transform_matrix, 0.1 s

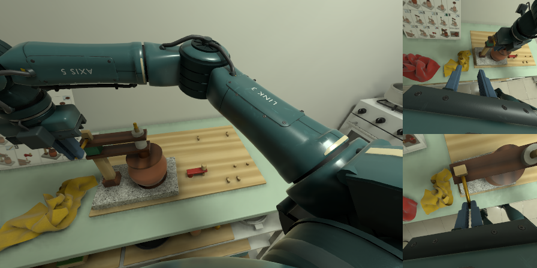R 477 64 254, 16 -7 -99, -35 -94 1, 7. L 400 279 390, 57 -41 -71, -58 -82 0, 36. Base. Head -32 39. Camera 102 -46 518, 66 -42 -63, -53 -84 0
right matrix: 0.923 -0.351 0.157 0.477 -0.344 -0.936 -0.070 0.064 0.171 0.011 -0.985 0.254; gripper: 0.007
left matrix: 0.579 -0.579 0.574 0.400 -0.414 -0.815 -0.405 0.279 0.703 -0.003 -0.712 0.390; gripper: 0.036
base: 0.000 0.000 0.000
head: -0.565 0.676

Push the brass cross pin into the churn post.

right matrix: 0.923 -0.351 0.158 0.481 -0.344 -0.936 -0.070 0.063 0.173 0.010 -0.985 0.254; gripper: 0.000
left matrix: 0.578 -0.580 0.574 0.399 -0.414 -0.815 -0.405 0.279 0.703 -0.003 -0.711 0.390
